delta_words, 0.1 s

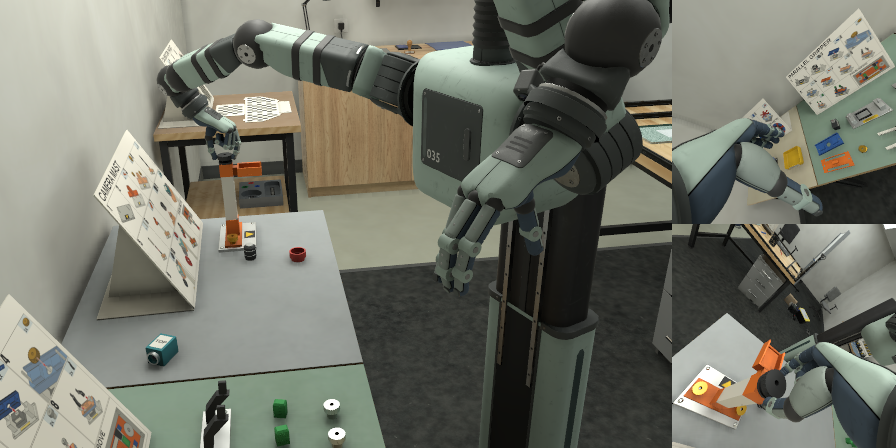R -274 494 1471, 0 100 -1, 99 0 -12, 20, tips 10 16 104, 12 61 104, 6 38 52, -8 36 47. L 125 268 502, 0 100 0, 87 0 49, 81, tips 13 10 103, 18 -89 104, 3 -89 105, -11 -90 102. Base. Camera 710, -1 42 91, 100 3 0

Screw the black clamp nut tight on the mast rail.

R right 0 open 10t503493500i501509501m500499506r500498505 L right 0 B500500500
